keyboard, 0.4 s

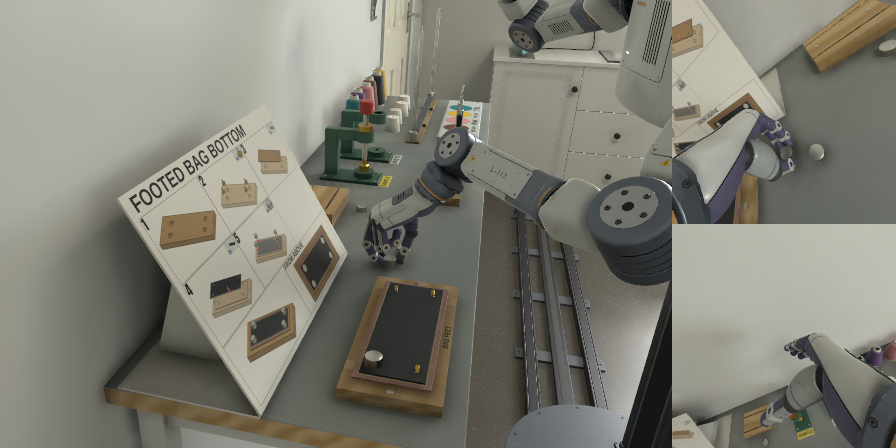R 118 56 1393, -53 57 -62, -71 11 70, 96, tips 15 -12 123, 21 106 124, 4 106 125, -13 107 122, -28 104 102. L 103 499 918, 0 100 0, 100 0 -8, 15, tips 15 -31 125, 24 -60 126, 6 -62 125, -10 -40 61, -21 -40 55. Base. Camera 515, 1 43 90, 100 -2 0

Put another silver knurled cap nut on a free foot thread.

L> d1 r9 s2 q1 x15 thumb 0 -1 0 middle 1 -1 0 ring 0 -1 -1
